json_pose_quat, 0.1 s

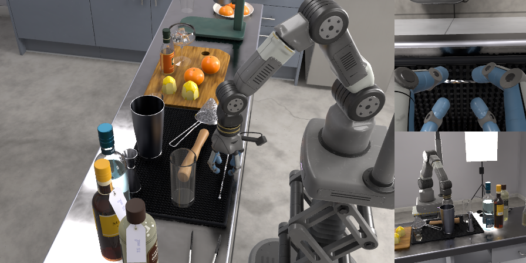R 344 142 34, 1 1 -100, 72 69 1, 38, tips 0 -26 123, 25 0 123, 0 25 123, -26 0 123. Camera 287 1044 915, 11 -75 -65, -99 -17 2
{"arm": {"position": [0.344, 0.142, 0.034], "rotation": [0.001, 0.392, 0.920, 0.004], "gripper": 0.038, "thumb": [0.000, -0.026, 0.123], "index": [0.025, 0.000, 0.123], "middle": [0.000, 0.025, 0.123], "ring": [-0.026, 0.000, 0.123]}}

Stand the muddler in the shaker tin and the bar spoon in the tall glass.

{"arm": {"position": [0.344, 0.141, 0.028], "index": [0.026, 0.000, 0.123], "middle": [0.000, 0.026, 0.123], "ring": [-0.025, 0.000, 0.123]}}
